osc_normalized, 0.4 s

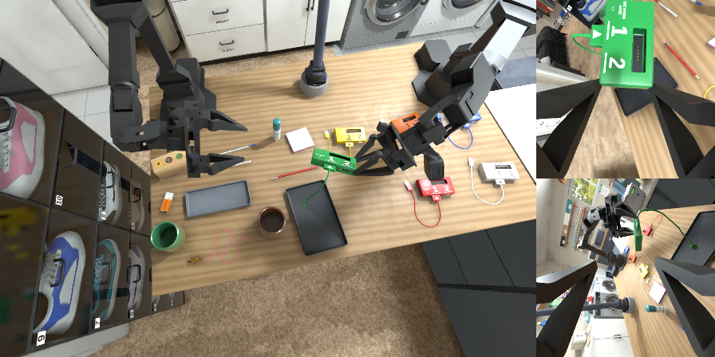R 407 -250 314, -3 97 -25, 50 -21 -84, 66. L 441 9 232, 21 -73 -65, -77 28 -57, 54. Camera 657 -199 748, -37 0 -93, 7 100 -3

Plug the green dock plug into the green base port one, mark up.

[-0.002, 0.000, -0.001, 0.000, 0.000, 0.000, -0.99, 0.101, 0.002, -0.020, 0.001, 0.016, 0.205, -0.52]
